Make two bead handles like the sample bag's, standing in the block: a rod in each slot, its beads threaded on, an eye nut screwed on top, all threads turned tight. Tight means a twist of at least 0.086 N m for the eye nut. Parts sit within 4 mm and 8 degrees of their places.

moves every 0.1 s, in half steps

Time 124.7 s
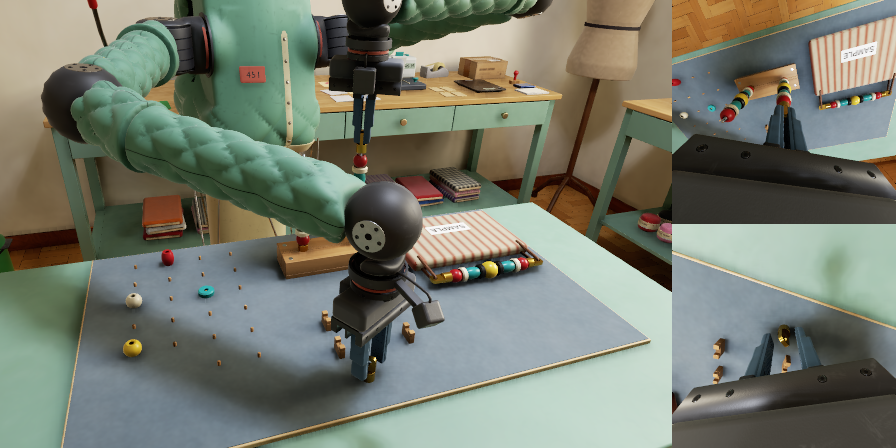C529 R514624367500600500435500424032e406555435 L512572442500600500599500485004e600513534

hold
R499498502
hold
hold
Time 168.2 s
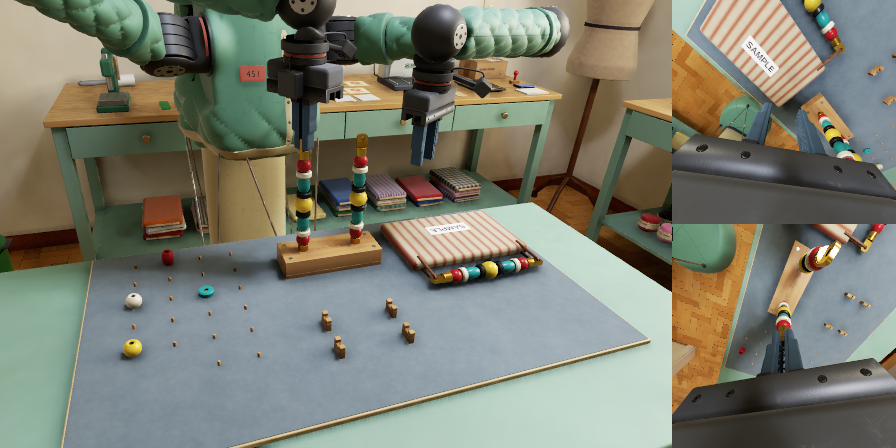C529 R489572434500600499577500436004e364499451 L542585457500600500440500420034e622537554

R499498502500612500500
R499498502500606500523
R499496502500570500500
R499496502500528500500
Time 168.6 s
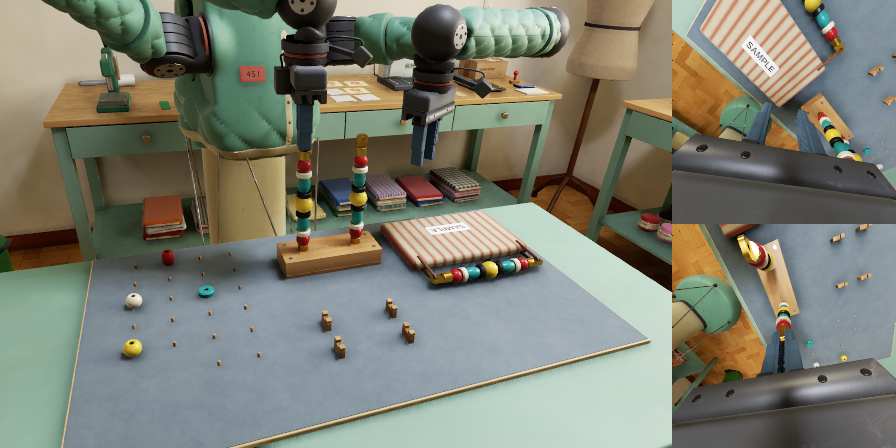C529 R489572434500600500520500402004e366493454 L542585457500600500440500420034e622537554

hold
hold
hold
hold
R498498504500454500500e507520488
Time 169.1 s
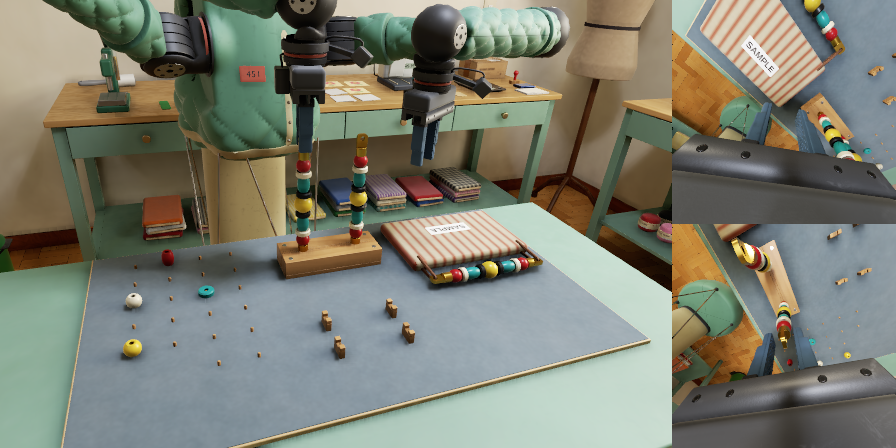C529 R489572434500600500515500401027e366492454 L542585457500600500440500420034e622537554

R498498504500408500500
R499498502500390500500
R500498500500386500500e504544477
R499498502500388500500
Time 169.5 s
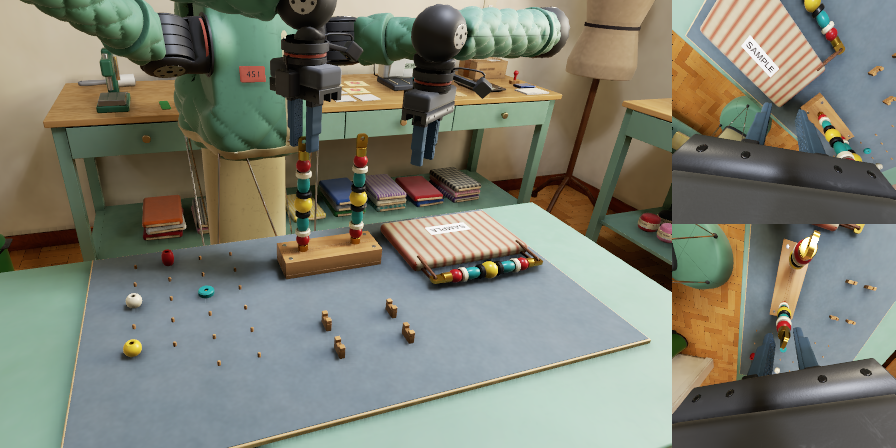C529 R489572434500600500578500437027e364499451 L542585457500600500440500420034e622537554

R498498504500386500500e506538481
R498498504500388500500
R501496503500390500500
R501498503500388500500e510538482
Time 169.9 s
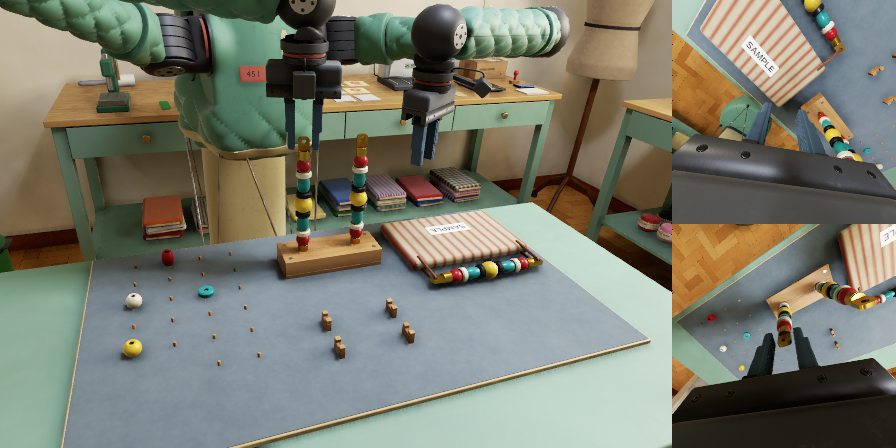C529 R489572434500600500599500515027e363506448 L542585457500600500440500420034e622537554

R499498502500386500500
R499496502500386500500e508532486
R499498502500388500500
R499498502500386500500
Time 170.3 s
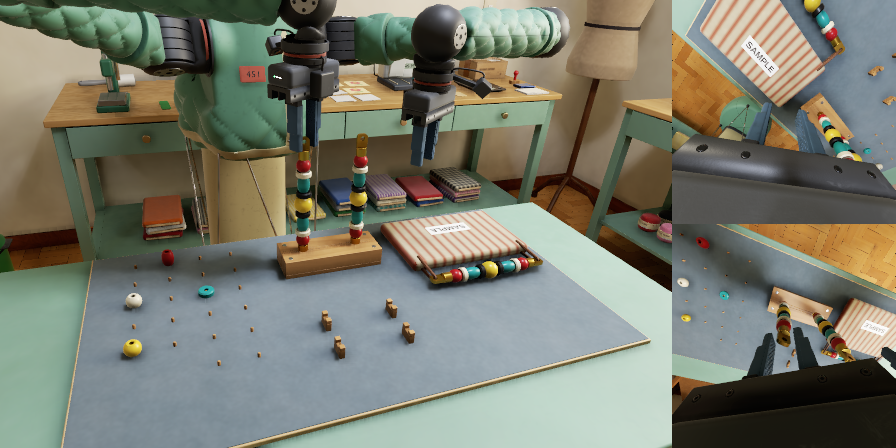C529 R489572434500600500555500583027e363512446 L542585457500600500440500420034e622537554

R499498502500386500500e509532487
R499498502500388500500
R500496504500386500500
R501498503500388500500e511530488
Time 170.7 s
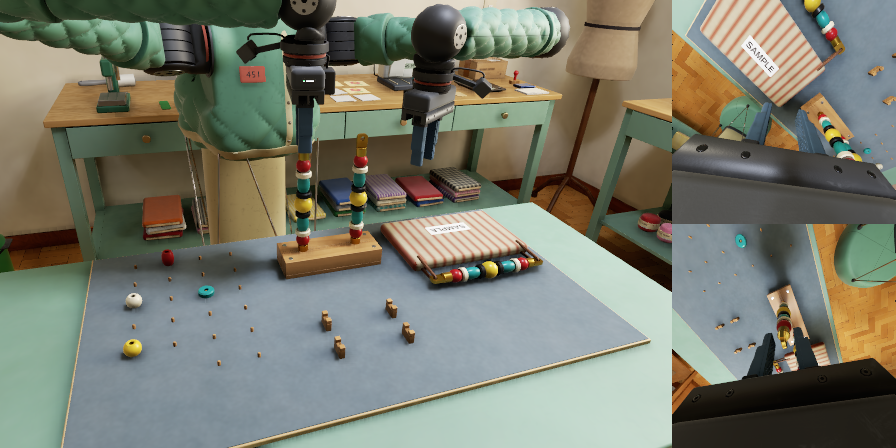C529 R489572434500600500475500597027e362518444 L542585457500600500440500420034e622537554

R499498502500388500500
R501496503500388500500e510526490
R500498504500386500500
R499498502500388500500
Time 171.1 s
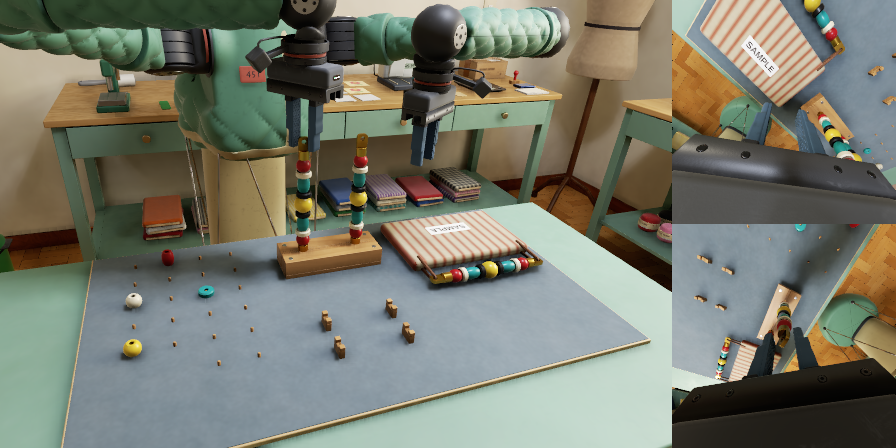C529 R489572434500600500411500546027e363523443 L542585457500600500440500420034e622537554

R499498502500388500500e512526491
R499496502500388500500
R500496504500388500500e514522492
R499498502500386500500
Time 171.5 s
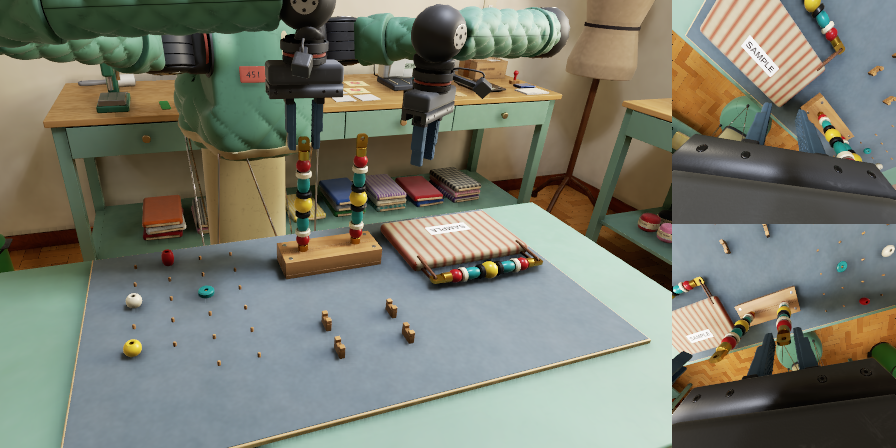C529 R489572434500600500406500466027e363527442 L542585457500600500440500420034e622537554

R499498502500386500500
R499498502500386500500e514524492
R501498503499396502473
R501496503500432500500
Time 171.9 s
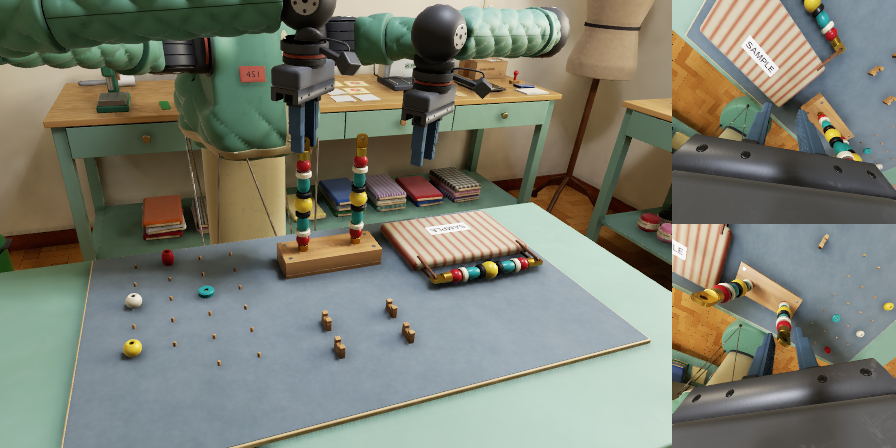C529 R489572434500600500461500408027e363531440 L542585457500600500440500420034e622537554

R500496504500474500500
hold
R499498502
hold
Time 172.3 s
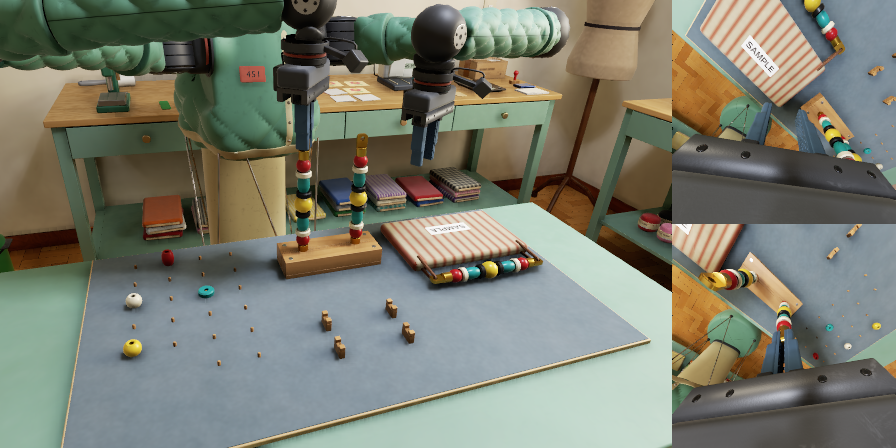C529 R489572434500600500472500404004e363532440 L542585457500600500440500420034e622537554

hold
hold
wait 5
R498500504500546500504e507496499
R498500504500592500500
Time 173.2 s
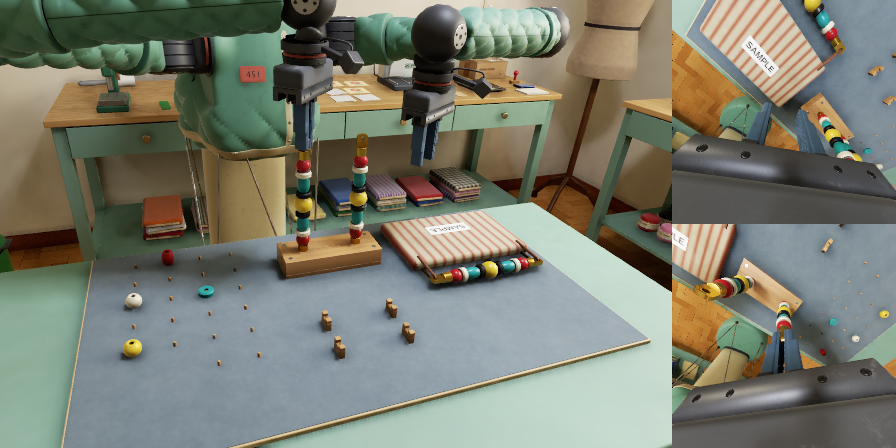C529 R489572434500600500451500413004e363531441 L542585457500600500440500420034e622537554

R499500502500610500500
R499500502500614500500e509486500
R499500502500614500500
R499500502500614500500
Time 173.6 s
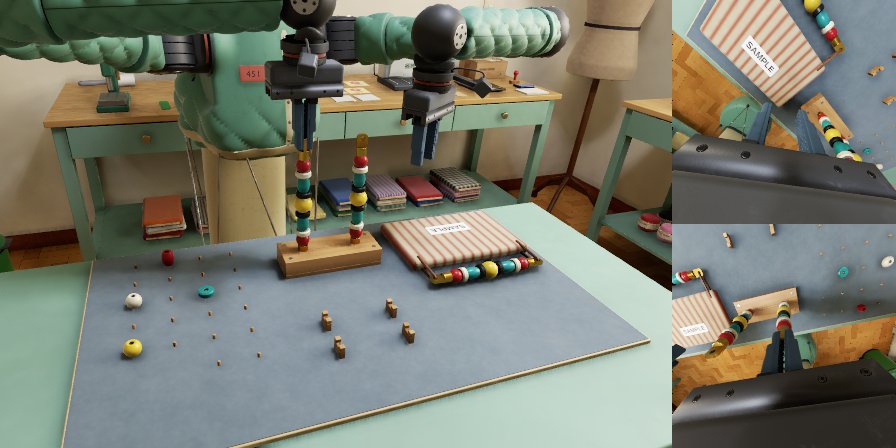C529 R489572434500600500403500477004e363527441 L542585457500600500440500420034e622537554

R499500502500612500500e511486501
R499500502500614500500
R499500502500612500500
R499500502500612500500e508484502
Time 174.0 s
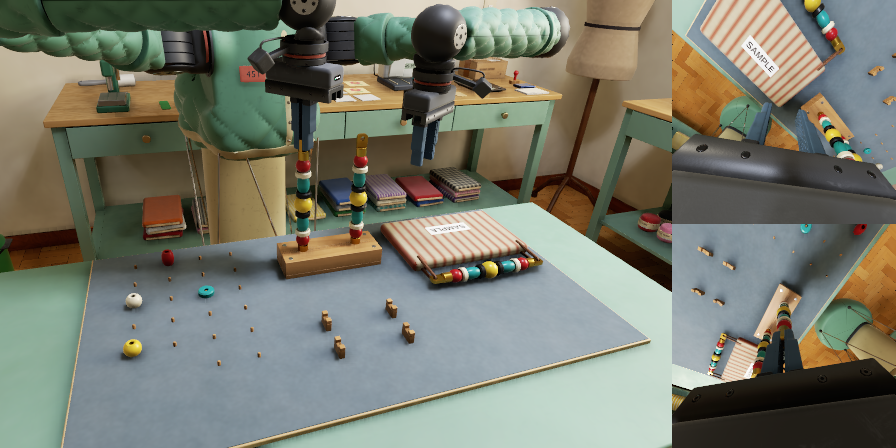C529 R489572434500600500412500548004e362523442 L542585457500600500440500420034e622537554

R501500503500612500500
R500500504499614502500
R498500504499614502500e512482502
R499500502500612500500
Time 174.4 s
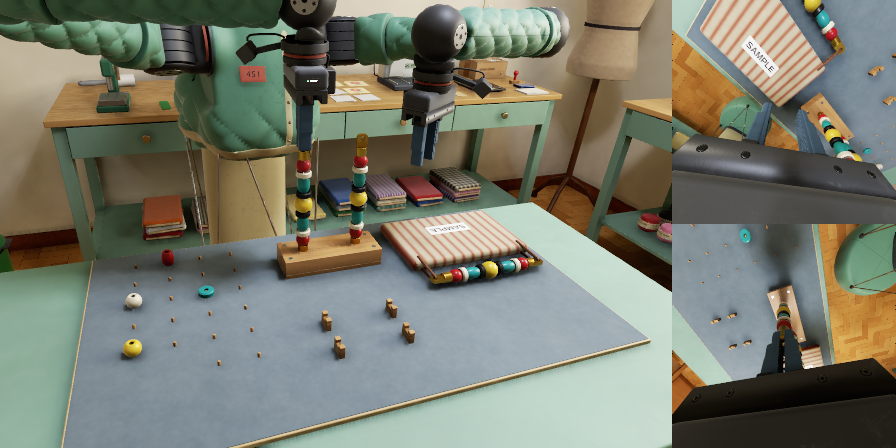C529 R489572434500600500487500599004e362518444 L542585457500600500440500420034e622537554

R499500502500614500500e511478504
R499500502500614500500
R499500502499614502500
R498500504499612502500e514480503
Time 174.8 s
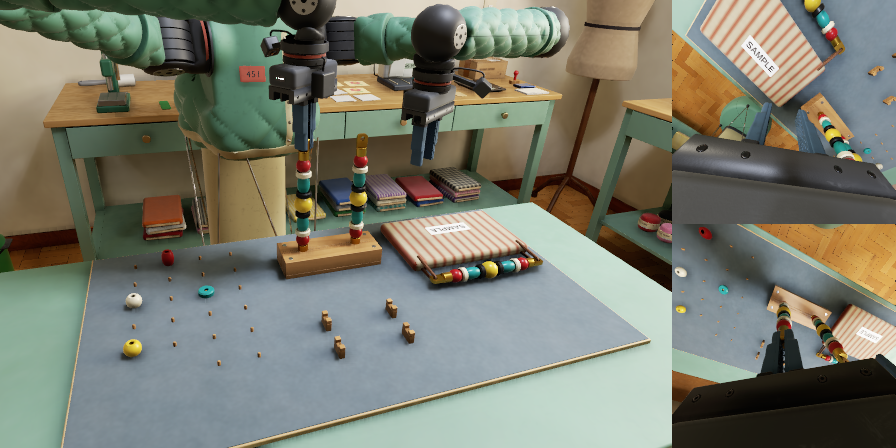C529 R489572434500600500565500576004e363513446 L542585457500600500440500420034e622537554

R498500504500612500500
R499500502500612500500e513476505
R499500502500612500500
R499500502500614500500
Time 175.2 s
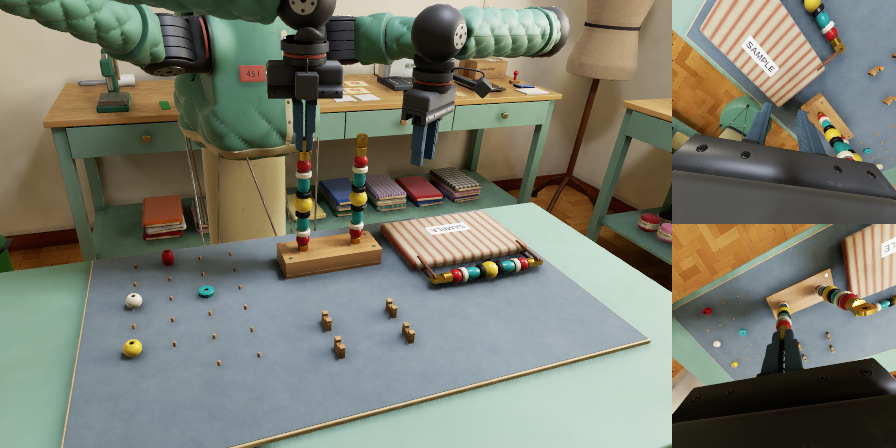C529 R489573434500600500600500503004e363506448 L542585457500600500440500420034e622537554

R499500502500614500500e517476507
R499500502500612500500
R498500504500610500500
R498500504500610500500e518472508
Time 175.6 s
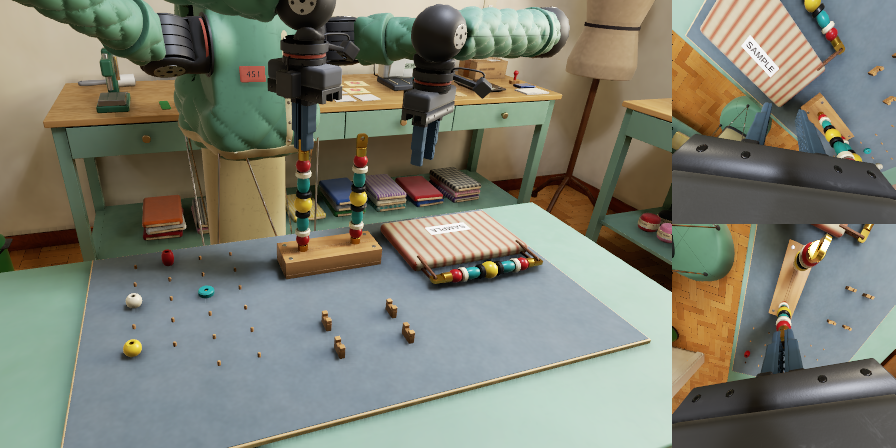C529 R489573434500600500570500429004e364500451 L542585457500600500440500420034e622537554

R499500502500614500500
R499498502500606500523
R499498502500568500500
R499498502500528500500
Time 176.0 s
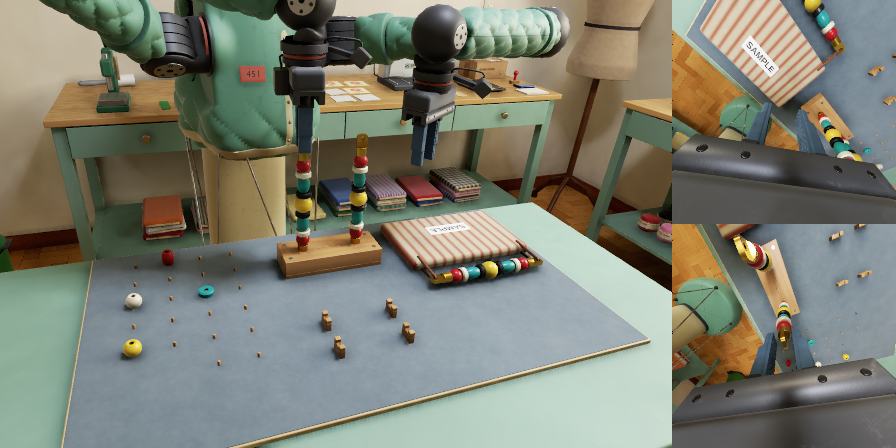C529 R489573434500600500516500401027e365494453 L542585457500600500440500420034e622537554

R499498502500506500500
hold
R500496504
hold
hold
